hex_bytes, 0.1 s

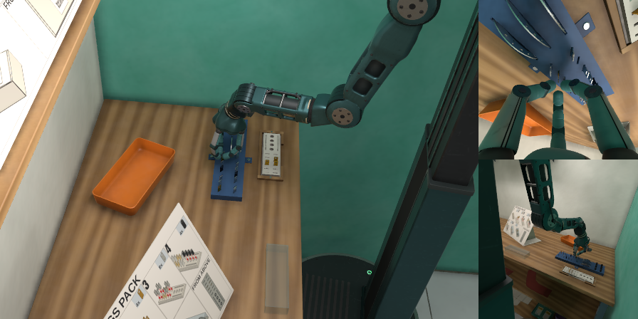R 24 1235 1278, -17 97 -18, 30 -13 -94, 10, tips 0 -13 153, 11 7 153, -11 6 153. Base. Camera 1292, 4 70 71, 100 -6 0

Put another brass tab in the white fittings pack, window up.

8047FC819800800800EFC800800800800800800800800800800800800
